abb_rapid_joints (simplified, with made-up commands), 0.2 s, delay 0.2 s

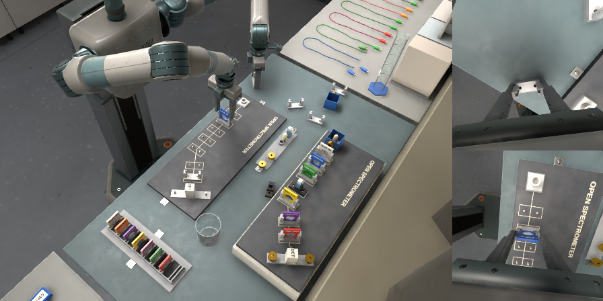R joints 121 -11 -121 107 -65 49 11, 418 138 65, 0 -1 -100, 100 0 0, 62. L joints 71 83 -84 136 79 -83 -84, 379 414 3, 0 0 -100, 67 -74 0, 63. Torso joints 749. Base. Camera 1043 -646 1243, -35 45 -82, 78 62 0
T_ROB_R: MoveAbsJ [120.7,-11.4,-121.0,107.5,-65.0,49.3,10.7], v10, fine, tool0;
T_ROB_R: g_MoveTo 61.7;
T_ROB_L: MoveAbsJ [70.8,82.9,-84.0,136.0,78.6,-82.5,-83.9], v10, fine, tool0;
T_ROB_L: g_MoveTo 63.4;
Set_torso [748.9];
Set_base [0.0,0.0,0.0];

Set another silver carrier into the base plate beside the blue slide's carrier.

T_ROB_R: MoveAbsJ [122.0,-10.1,-119.0,107.4,-63.2,51.5,8.6], v80, fine, tool0;
T_ROB_L: MoveAbsJ [72.7,83.3,-82.1,136.8,81.5,-85.0,-83.7], v80, fine, tool0;
T_ROB_L: g_MoveTo 57.4;
Set_base [-0.1,-0.1,0.0];
